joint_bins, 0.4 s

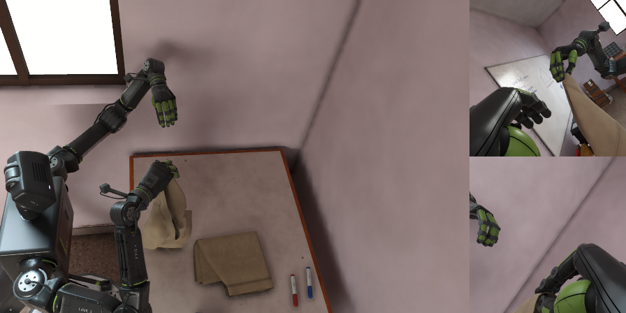R joints 98 27 -46 110 63 -60 39, 447 44 614, 48 59 -65, 42 49 76, 0, tips 17 39 125, 22 51 126, 8 50 126, -12 47 122, -28 49 110. L joints 88 50 -23 68 128 -98 -33, 444 287 576, 11 -64 -76, -14 74 -65, 68, tips 15 -5 124, 21 -88 125, 4 -88 125, -13 -88 122, -27 -87 110. Torso joints 460. Base. Camera 399 -751 1673, 20 61 -77, 98 -16 13

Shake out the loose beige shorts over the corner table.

137 118 122 123 112 117 142 0 128 128 128 128 128 128 128 128 128 128 128 128 128 128 128 100 148 138 142 137 150 155 183 128 128 128 128 128 128 128 128 128 128 128 128 128 128 128 128 128 128 128
